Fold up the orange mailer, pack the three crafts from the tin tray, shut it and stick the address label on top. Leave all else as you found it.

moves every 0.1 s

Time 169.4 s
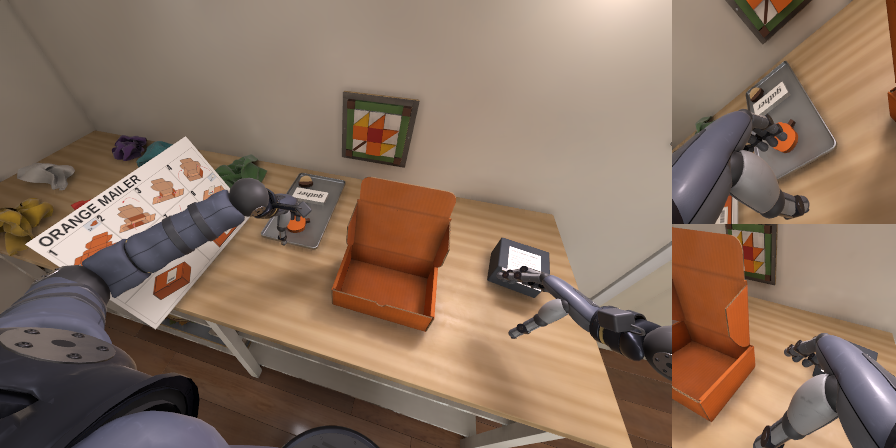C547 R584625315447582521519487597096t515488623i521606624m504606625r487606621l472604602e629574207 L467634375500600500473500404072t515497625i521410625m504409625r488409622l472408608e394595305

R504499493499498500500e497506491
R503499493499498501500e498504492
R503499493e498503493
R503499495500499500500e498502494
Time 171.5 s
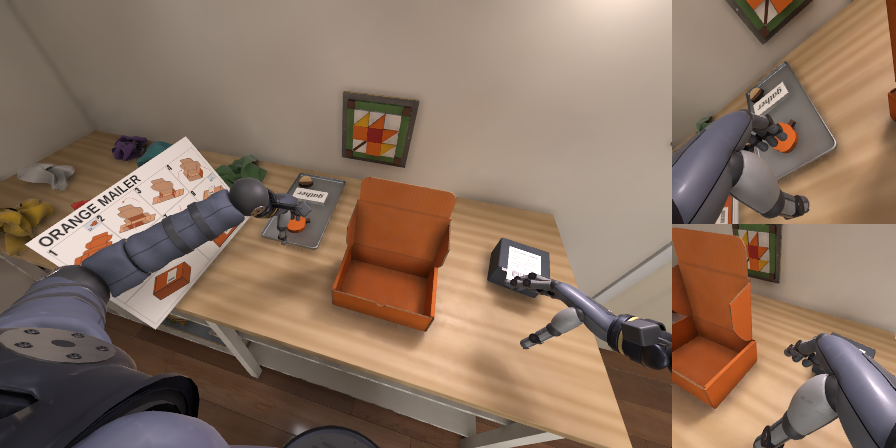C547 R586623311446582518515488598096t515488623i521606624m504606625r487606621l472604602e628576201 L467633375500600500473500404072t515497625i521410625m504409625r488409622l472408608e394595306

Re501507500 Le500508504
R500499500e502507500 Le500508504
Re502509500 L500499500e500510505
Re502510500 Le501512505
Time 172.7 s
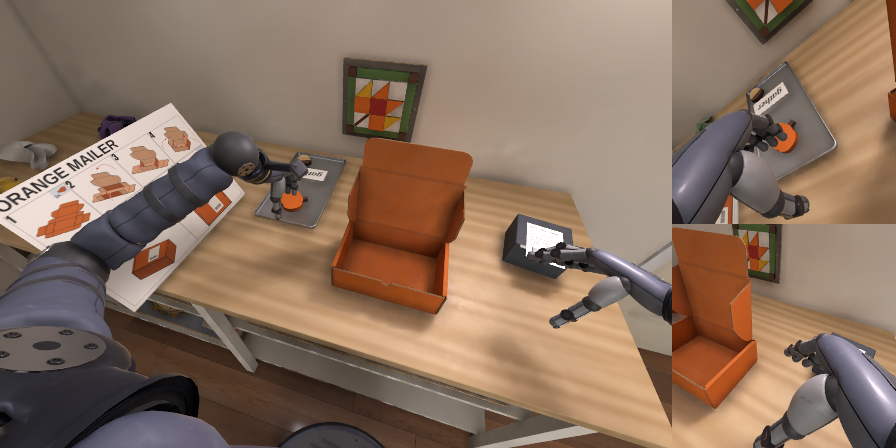C547 R586599311446582518515488598096t515488623i521606624m504606625r487606621l472604602e630567201 L467609375500600500473500404072t515497625i521410625m504409625r488409622l472408608e395588312

Re501515502 Le503513507
Re501515502 Le503512507
Re501514502 Le503511506
R500500500e501512502 L500500500e503510505
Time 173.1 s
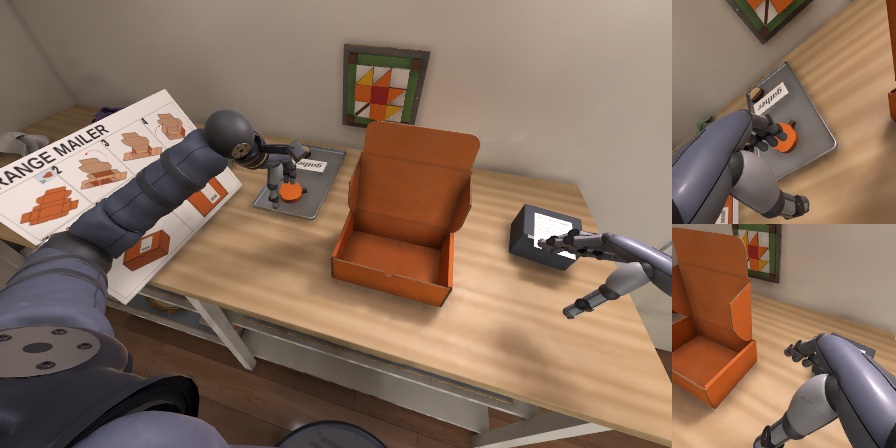C547 R586591311446582518515488598096t515488623i521606624m504606625r487606621l472604602e631566201 L467600375500600500473500404072t515497625i521410625m504409625r488409622l472408608e396585315

Re500510502 L500501500e503509504
Le503507503
hold
R499501500e500504501 Le501503502
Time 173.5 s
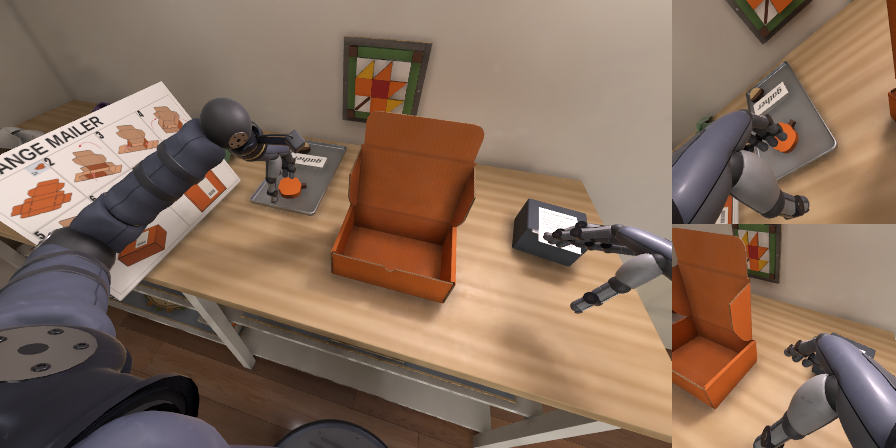C547 R586587311446582518515488598096t515488623i521606624m504606625r487606621l472604602e631565202 L467597375500600500473500404072t515497625i521410625m504409625r488409622l472408608e397584316

hold
hold
hold
hold
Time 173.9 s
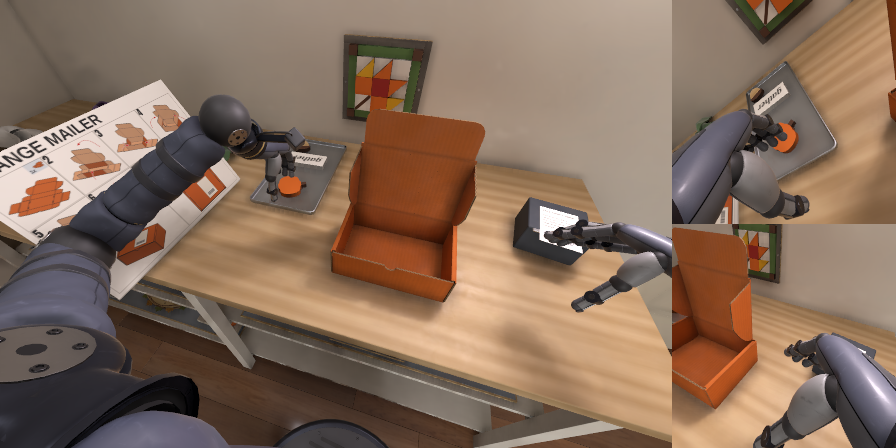C547 R586586311446582518515488598096t515488623i521606624m504606625r487606621l472604602e631565202 L467596375500600500473500404072t515497625i521410625m504409625r488409622l472408608e397584316

L505501519
L510502538
R501501501 L511503548500500501500
L509505550
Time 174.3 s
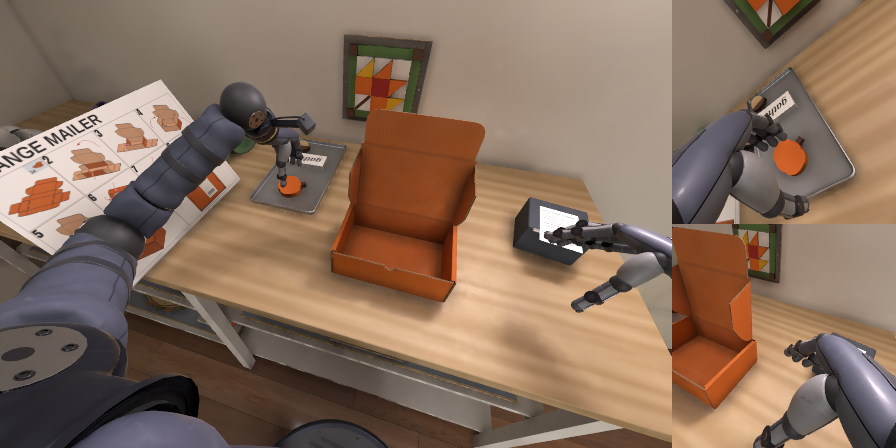C547 R586587311446582518515488598096t515488623i521606624m504606625r487606621l472604602e631565202 L471597391499600499473499404072t515497625i521410625m504409625r488409622l472408608e406585322

L505506552
L502507553
L500509553
L501510551
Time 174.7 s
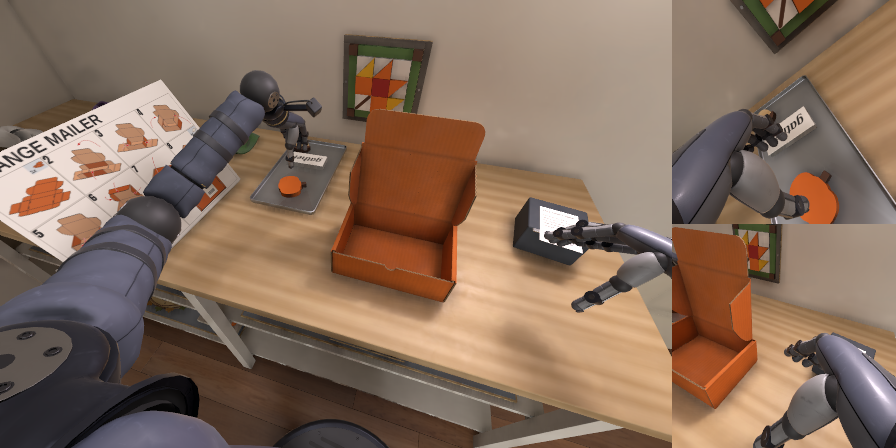C547 R586587311446582518515488598096t515488623i521606624m504606625r487606621l472604602e631565202 L472601414500600499473499404072t515497625i521410625m504409625r488409622l472408608e420582330

L503511545
L504511539
L506512533
L507514528
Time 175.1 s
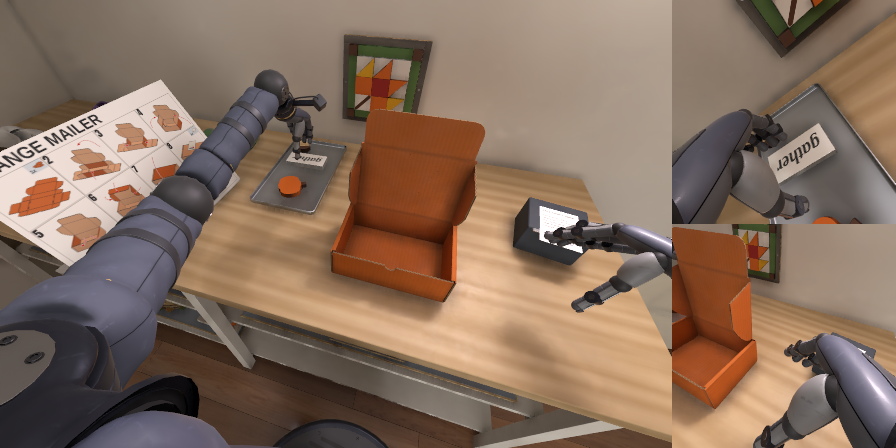C547 R586587311446582518515488598096t515488623i521606624m504606625r487606621l472604602e631565202 L475606430500600499473499404072t515497625i521410625m504409625r488409622l472408608e434576336

L507514523
L505512518
L503507511
hold
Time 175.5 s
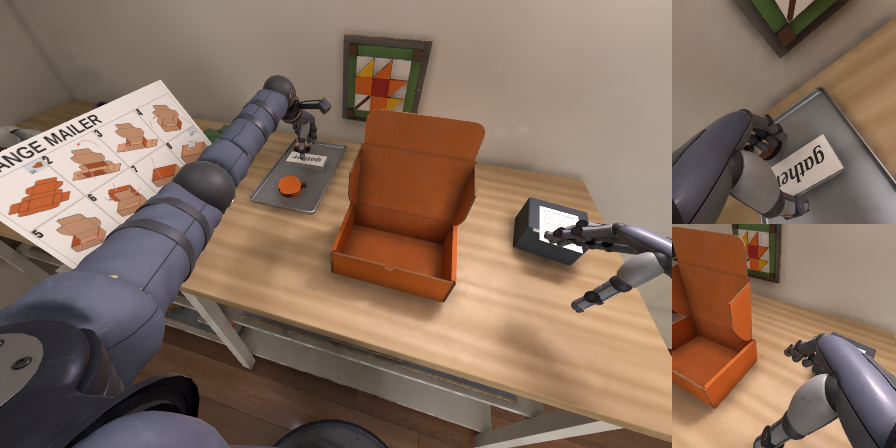C547 R586587311446582518515488598096t515488623i521606624m504606625r487606621l472604602e631565202 L477610436500600499473499404072t515497625i521410625m504409625r488409622l472408608e444571339

hold
hold
hold
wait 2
L499501500
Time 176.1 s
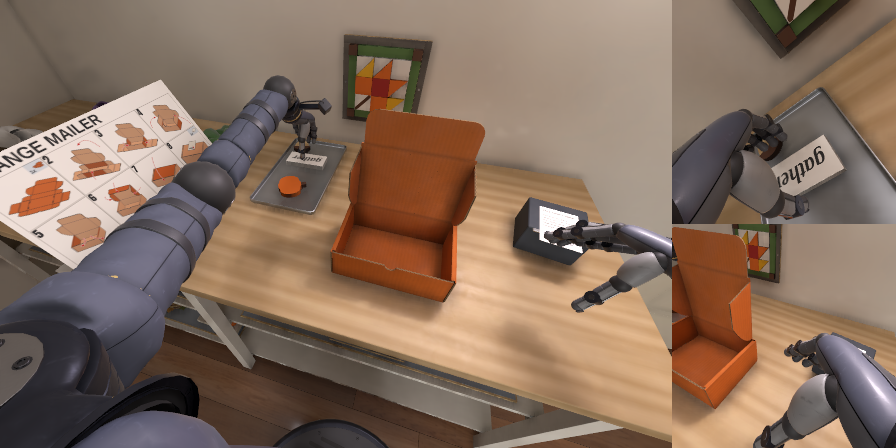C547 R586587311446582518515488598096t515488623i521606624m504606625r487606621l472604602e631565202 L477610437499600500473500404072t515497625i521410625m504409625r488409622l472408608e444571339

hold
L500500501
hold
hold
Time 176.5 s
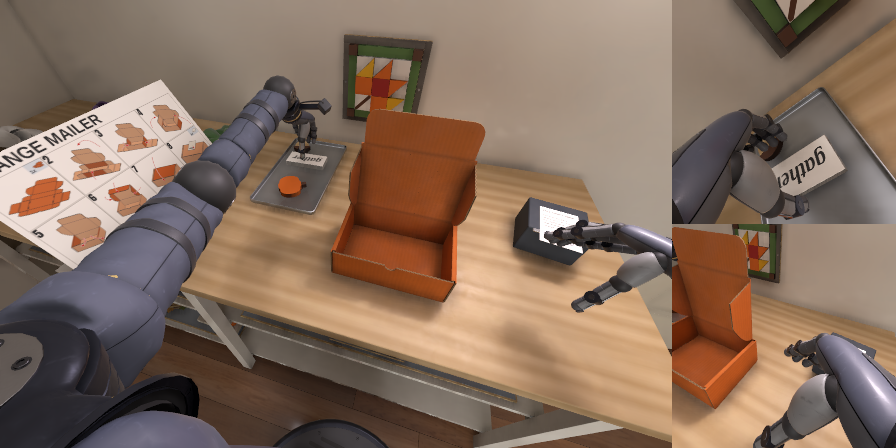C547 R586587311446582518515488598096t515488623i521606624m504606625r487606621l472604602e631565202 L477610437500600500473500404072t515497625i521410625m504409625r488409622l472408608e444571339

L499515500
L498529500
L498527500
L499516501
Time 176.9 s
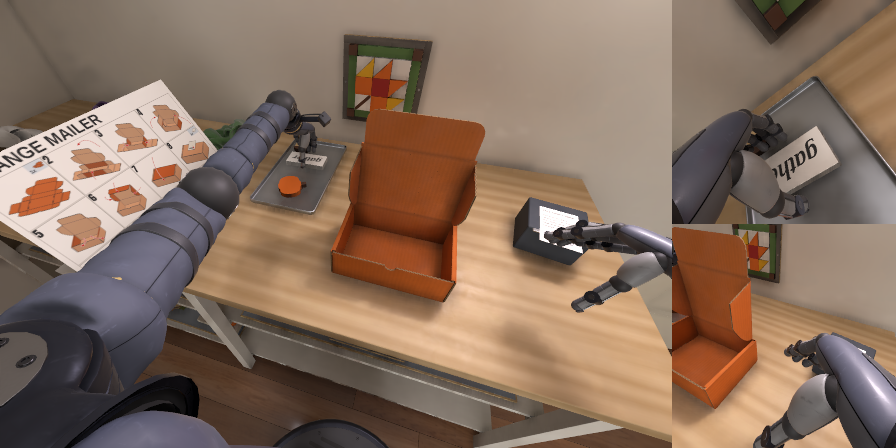C547 R586587311446582518515488598096t515488623i521606624m504606625r487606621l472604602e631565202 L476619437499600500473500404072t515497625i521410625m504409625r488409622l472408608e445574338

L500509500
L501505499
L500503500
hold
